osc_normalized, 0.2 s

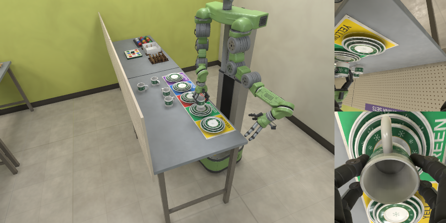R 289 81 925, 0 -1 -100, -97 23 -1, 52, tips 19 -34 146, 18 34 146, -18 33 146, -18 -34 146. L 258 542 973, 41 -53 -74, 79 62 0, 126, tips 19 101 127, 18 -102 129, -18 -102 128, -18 102 129. Base. Camera 1136 1214 1919, -34 -71 -61, -87 48 -7

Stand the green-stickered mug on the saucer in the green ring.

[-0.008, 0.015, -0.123, -0.002, 0.001, -0.014, 0.41, 0.000, 0.000, 0.000, 0.000, 0.000, 0.000, 0.000, -0.001, 0.006, 0.000, 0.000, 0.000, 0.000, 0.000, 0.000, 0.000, 0.000, 0.000, -1.00, 0.000, 0.000, 0.000, 0.000, 0.000, 0.000, 0.000, 0.000, 0.000, 0.000, 0.000, 0.000, 0.000, 0.000, 0.000]
